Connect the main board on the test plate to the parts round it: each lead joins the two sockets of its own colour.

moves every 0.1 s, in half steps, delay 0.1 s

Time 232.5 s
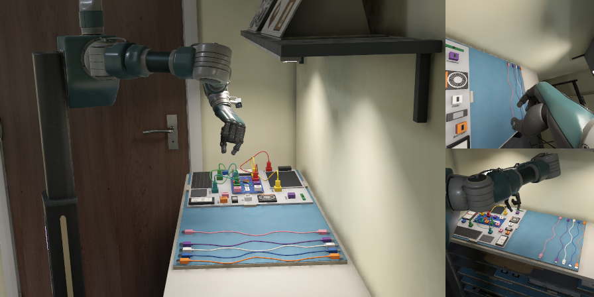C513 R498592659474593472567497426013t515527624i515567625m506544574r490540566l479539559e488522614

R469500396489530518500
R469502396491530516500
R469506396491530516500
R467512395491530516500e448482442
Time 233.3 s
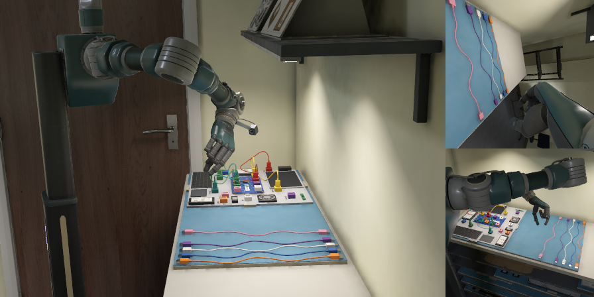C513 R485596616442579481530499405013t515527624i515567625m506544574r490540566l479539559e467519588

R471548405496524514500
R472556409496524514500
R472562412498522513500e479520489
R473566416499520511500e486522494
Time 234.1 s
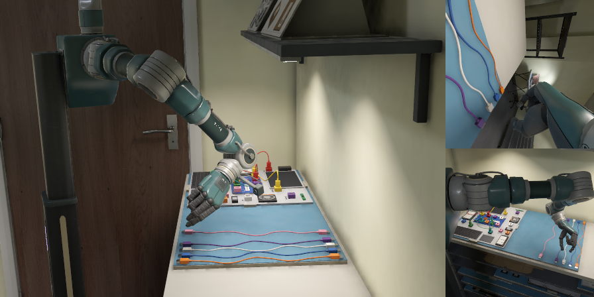C513 R473620580425567498502500400013t515527624i515567625m506544574r490540566l479539559e458526581

R489534472
R491522481
R495510491
hold
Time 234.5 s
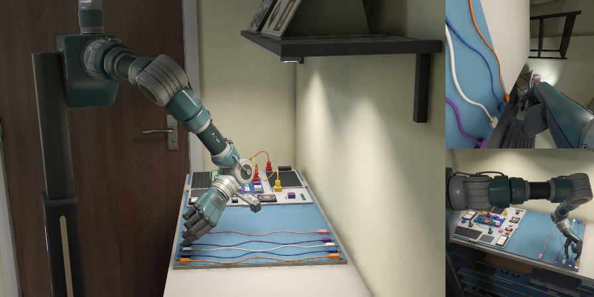C513 R471628573426567498502500400013t515527624i515567625m506544574r490540566l479539559e459529582

hold
R497498503
R497502503t500501500i500498500
R501514504500502500500t500503499i500496499
R508528506503504500500t500501500i500498500
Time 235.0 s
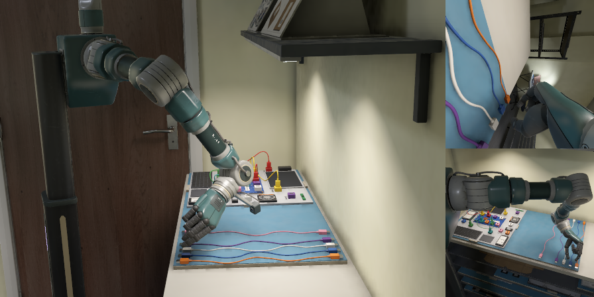C513 R471629573426567498502499400013t515527624i515567625m506544574r490540566l479539559e459529582

R508534506t500503500i500497500
R505534506501502499500t501506499i501494499m500500497r500500498l500500498
R501526504t500500501i499500500m499500500r500499500l500499500e507524510
R499516501m500500501l500500501
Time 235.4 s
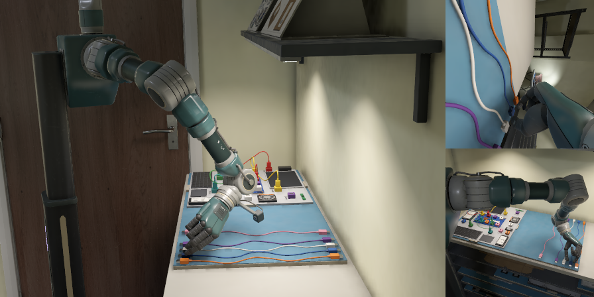C513 R473636574426567500500501400007t515531624i516563625m506544574r490541566l479539559e464533586

Ri499503501r500500501l500500501
Rt500497500i500502500
Rt500503500i500497500
Rt500506500i500494500
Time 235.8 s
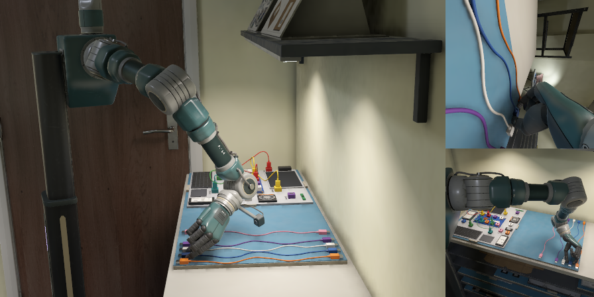C513 R473638574426567501500501400009t515530625i515565626m506544574r490540566l479539560e464535587

R499500501t500505500
Rt500505500i501494500
Rt501503499i501495499
Rt501507498i501491497m500500498r500500498l500500499
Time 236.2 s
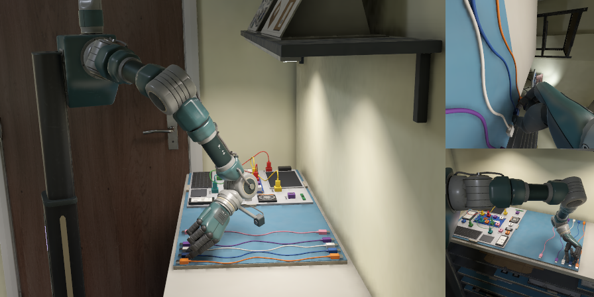C513 R473638574426567500500501400004t515533625i515562626m506544575r490540566l479539559e464535587

Rt501511496i502487495m500500497r500500497l501500497
Rt501512496i502487495
Ri502486495m500500497r500500497l501501497
Ri502486496m500500497r500500497l500500498
Rm500500497l500500498
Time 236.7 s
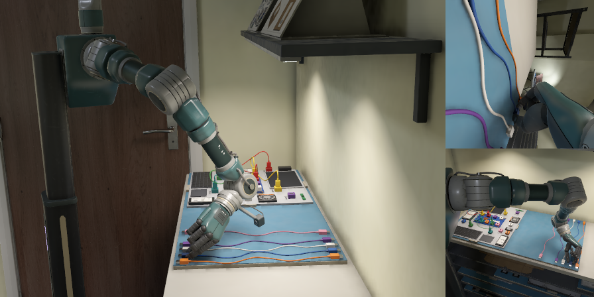C513 R473638574426567500500501400002t515535624i515561626m506544572r490540563l479539556e464535587

Rm500500497r500500497l500500498
hold
R497500503m500500497r500501497l500501498
hold
R497498505t501513496i503484494m500500497l500501498
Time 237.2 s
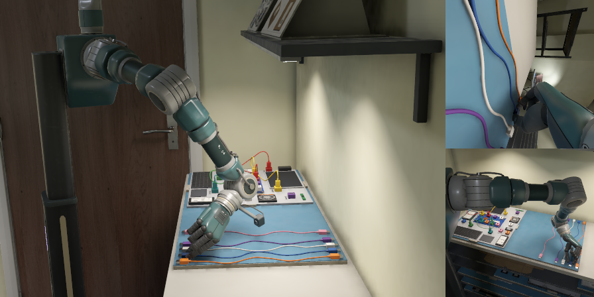C513 R473638574426567500500501400002t515535624i515561626m507544567r491540558l479540553e464535587

R502482517t502516495i504481493m500500497r499501499
R511464533t502514495i503483494r499501499
R520442552t501510497i501489496m500501498l500501499
R528426567t501508498i500491497r500501499
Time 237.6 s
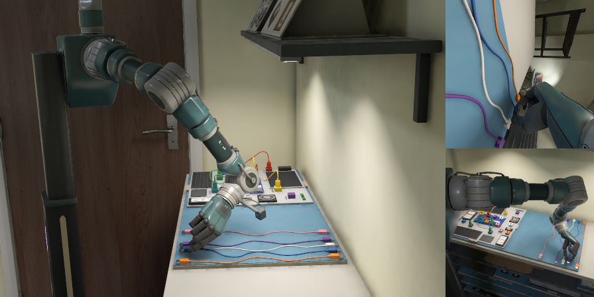C513 R475633578426567500500501400002t515534624i517560626m507544564r490541557l478541552e463534586

R530420575t501510497i501489497
R531422580t502512496i502488496r500502499
R532424584t502514495i502486495
R532428587500500500500t502516495i502484494
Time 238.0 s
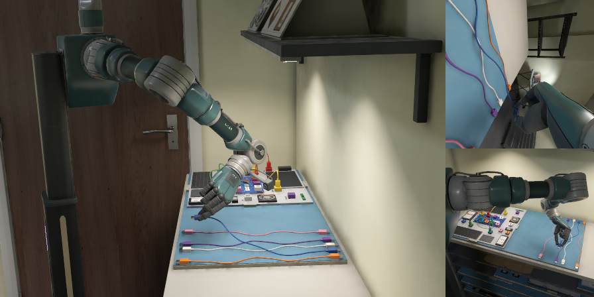C513 R482617593426568500501501400003t515534624i516560626m507545563r490543556l478542551e463529585

R533432591500492494500t502517495i502483494
R532438595499482487500t502518494i503482493e535476527
R530442597501474480500e537468532
R529446598503472479500t502515495i502485495e539464535
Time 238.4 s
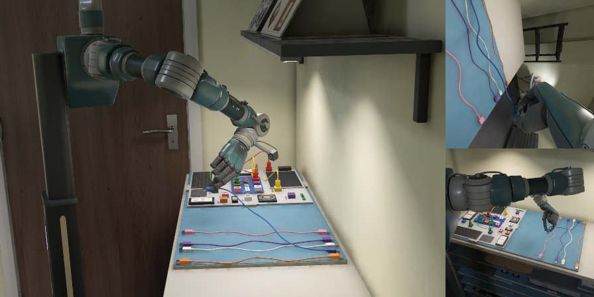C513 R489604612431572493510500400003t515534624i516560626m507545563r490543556l478542551e469527590

R525456596504470478500t502510497i502490497e539472540
R523464595504468478500t501508498i501492498e536482540
R522472593507468478500
R519478590508468476500i501491497
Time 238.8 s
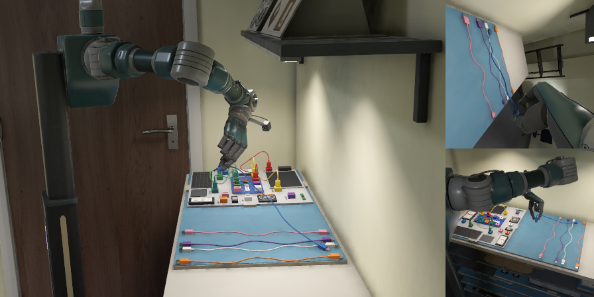C513 R496595631447583482532499405004t515534625i515561626m507545563r490543556l478542551e477521598

R515484589510470478500m500500501e533470549
R512490588510470478500e534470553
R514494587511468479500
R510498585514468480500
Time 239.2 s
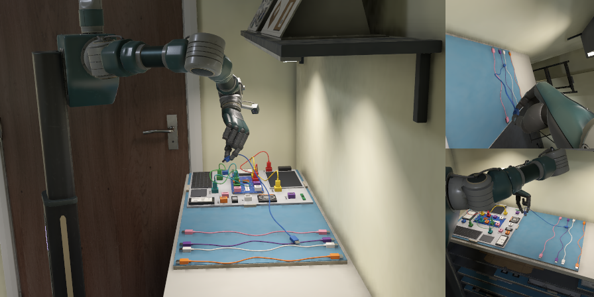C513 R500593650466591477552498415004t515534625i515560626m507545563r490543556l478542551e485516608

R507496583514468480500
R506498581515468481500
R507498583517468482500e516496539
R504498582518470481500e515492538
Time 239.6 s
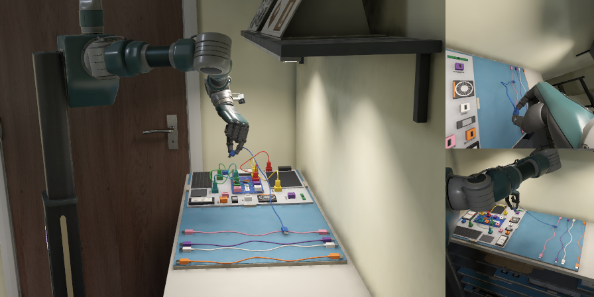C513 R503592667484597481570498429004t515534625i515560626m507545564r490543556l478542551e489516617

R503498584519470483500
R500498584519468485500
R498500582519468485500
R498498582519468485500t501511497i501490497
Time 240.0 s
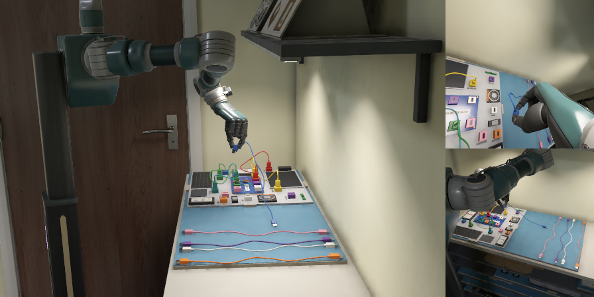C513 R505592684499600492584497446004t515534625i515560626m507545564r490543556l478542551e492515626

R498500585522468488500t501510497
R497500586523468490500t501509497i501491497
R497500586523468490500t501511497i502489497m500500499
R495500590523468490500t501512496i502488496
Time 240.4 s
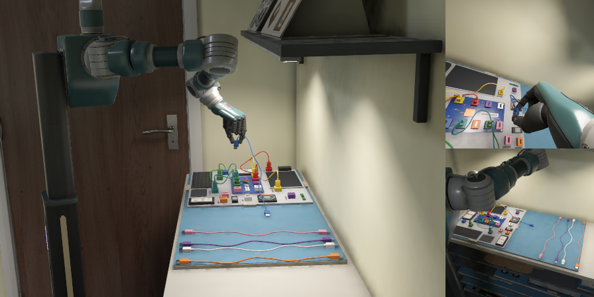C513 R506592703507599508594496466004t515534624i515560626m507545563r490543556l478542551e494517632

R496500595523468493500t501514495i502486495
R495506596524468494500t502515495i503484494e505514530
R494532589524468494500t502517494i503483494
R496560576523470496500t502518494i503482494
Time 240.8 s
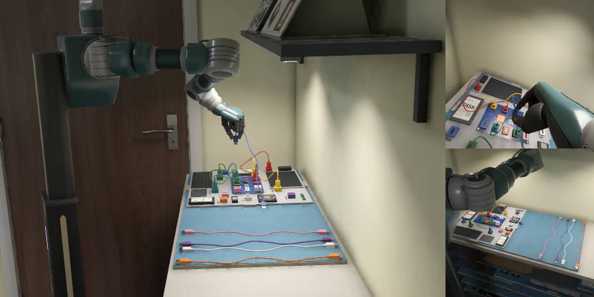C513 R505594723508596526599495488003t515534624i516560626m507545563r490543556l478542551e496520638

R496582552517478498500
R496590528510488499500i503482493e496556514
R495582512e495548515
R497568505503498500500e494542511
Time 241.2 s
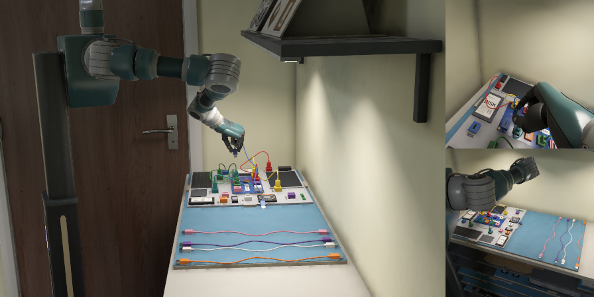C513 R505610733505593537600494501003t515534624i516560626m507545563r490543556l478542551e496532642

R499552501t502515495i502485494e494534508
R497534500t501510497i501490497
R497516500t501508498i501492498
Rm500500501
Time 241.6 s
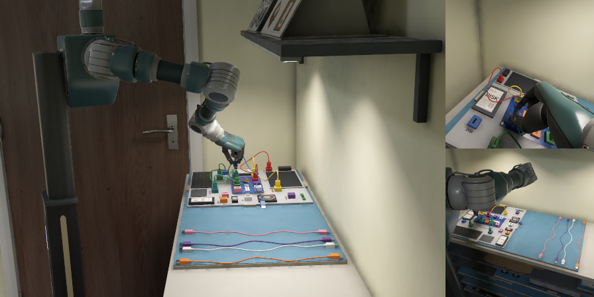C513 R505620734505592538600494501003t515534624i516560626m507545563r490543556l478542551e495538644

Ri501491497
Rr500499501
R499498501
R498500507
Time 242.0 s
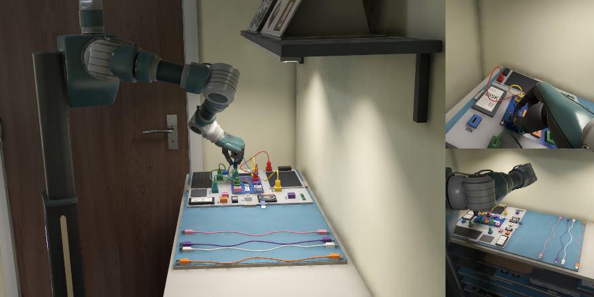C513 R505620734505592538600494501004t515534625i515560626m507545563r490543556l478542551e494539645

R498504513499502499500
R496508520500504500500
R496510520
R496514514501502499500
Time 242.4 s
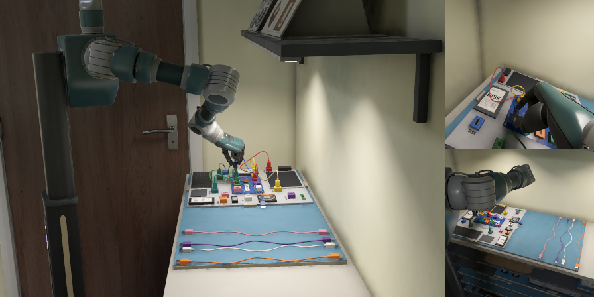C513 R505621737505592538600494499004t515534625i515560626m507545563r490542557l478542551e494540647

R497516508
R497514505500502500500
R498508504
R499506501
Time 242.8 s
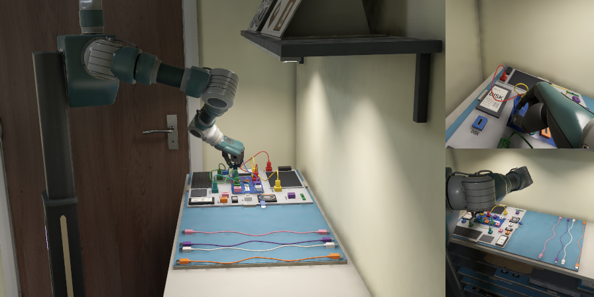C513 R505624738506592538600494498004t515534625i515560626m507545563r490542557l478542551e494543649

R500504500
R497502500e501496504
R494502500
hold
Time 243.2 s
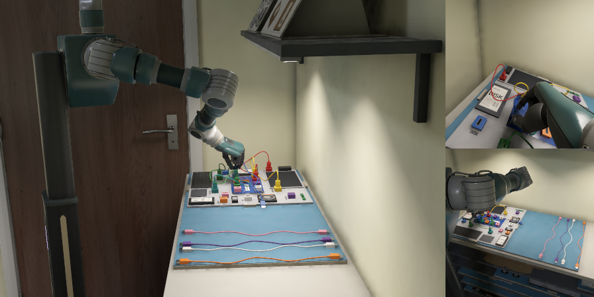C513 R505625738506592538600494498004t515534625i515560626m507545563r490542557l478542551e494543650

R499502501499500499500
R500502500489500499500
R499500499480498499500
R497500497475498499500
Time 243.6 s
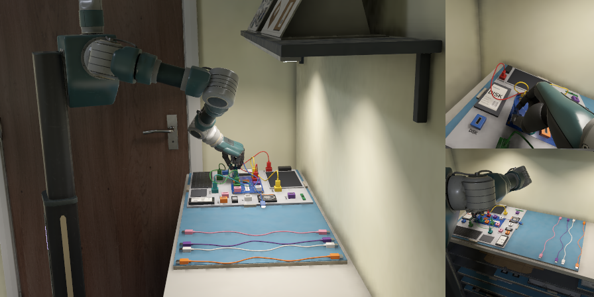C513 R505625738506594533600494499004t516534625i516560626m507545563r490542557l478542551e494543651

R499500496472498498500
R499502496472498498500e502482538
R499502496475498499500t500511496i502490497
R497502497483498499500t500513496i502488496r500501499
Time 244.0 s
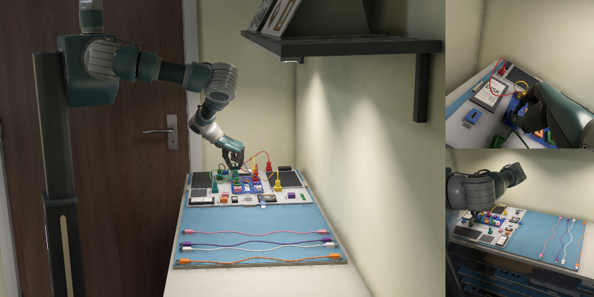C513 R505626736507599515600493502004t516534625i516560626m507545563r490542557l478542551e495540658

Rt500514495i502486495
Rt500516495i502484495m500500499
R497500500t501517494i503483494
Rt501522492i504479491
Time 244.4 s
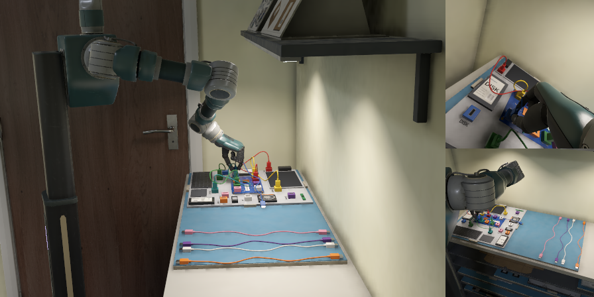C513 R505626736507599510600493503003t516534624i516560626m507545563r490543556l478542551e495538661

R499500501500498500500t503532485i506469484m500500501
Rt502531486i505470485
R499504501497498500500t502527489i504474488m499500500
R499506501t501519493i502481493m500500499
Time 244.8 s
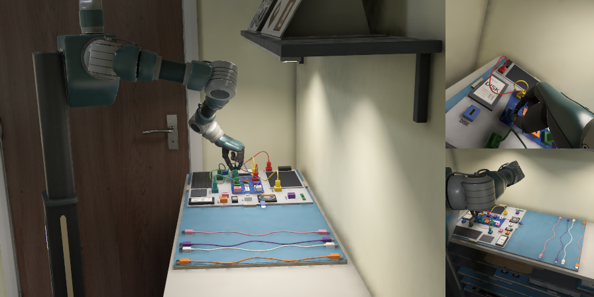C513 R505626736506599510600493504002t516534624i517559625m507545563r490543556l478542551e495538660

R497510500499498499500i502482493
R497514500500500497500t502522492i504479492
R497516500500500497500t502526490i505475489
R497518500500500497500t502528488i505472487
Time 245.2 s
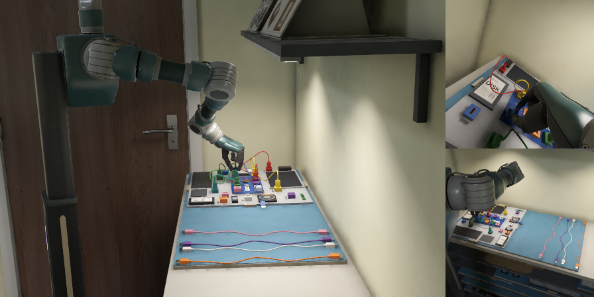C513 R505627736508599510600492504002t516535624i517559626m507545562r490543556l478542551e494539661

R495518497499500493500t503531486i505469484
R495516497499500490500t504534483i507466482
R499514499498500504500
R504514499499500517500e503492495
